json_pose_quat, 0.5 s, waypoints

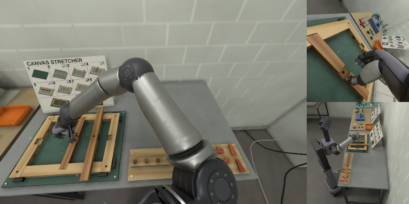R 560 55 68, 6 -4 -100, 63 77 1, 44, tips 13 11 105, 18 68 105, 3 68 105, -11 68 103. Base. Head -43 48. Camera 109 -55 587, 49 -46 -74, -68 -73 0
{"arm": {"position": [0.560, 0.055, 0.068], "rotation": [0.037, 0.337, 0.941, -0.009], "gripper": 0.044, "thumb": [0.013, 0.011, 0.105], "index": [0.018, 0.068, 0.105], "middle": [0.003, 0.068, 0.105], "ring": [-0.011, 0.068, 0.103]}, "base": [0.000, 0.000, 0.000], "head": [-0.754, 0.839]}

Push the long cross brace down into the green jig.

{"arm": {"position": [0.556, 0.047, 0.080], "rotation": [0.032, 0.333, 0.942, -0.007], "thumb": [0.013, 0.011, 0.104], "index": [0.018, 0.069, 0.105]}}
